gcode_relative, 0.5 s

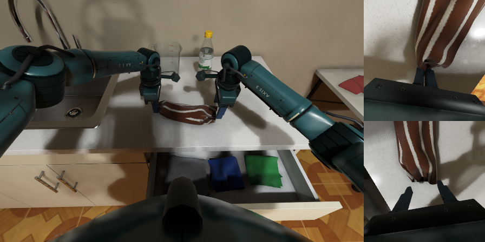R 568 -132 965, 16 5 -99, 99 0 16, 63. L 603 103 927, 0 -1 -100, -100 1 0, 5. Base. Head 0 48. Camera 108 0 1403, 67 0 -74, 0 -100 0

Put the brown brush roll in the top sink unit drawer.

T1 G91 G1 X5.2 Y-6.8 Z15.8 A0.8 B5.2 C0.1 S95.3
T2 G91 G1 X0.0 Y0.0 Z0.0 A0.0 B0.0 C0.0 S6.2
